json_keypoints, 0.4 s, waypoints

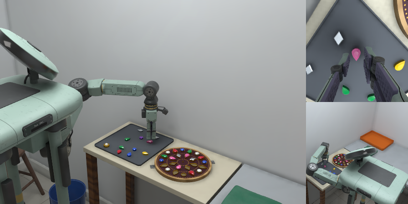R 678 -203 56, 0 -1 -100, -83 -56 0, 27. Base. Camera -656 -950 913, 80 44 -41, 49 -87 2
{"arm": {"points": [678.0, -201.6, 176.2, 697.8, -189.3, 56.1, 658.6, -215.9, 56.3]}, "base": [0.0, 0.0, 0.000]}

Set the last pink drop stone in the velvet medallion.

{"arm": {"points": [677.8, -199.8, 145.5, 697.9, -186.7, 25.6, 658.8, -213.5, 25.4]}}
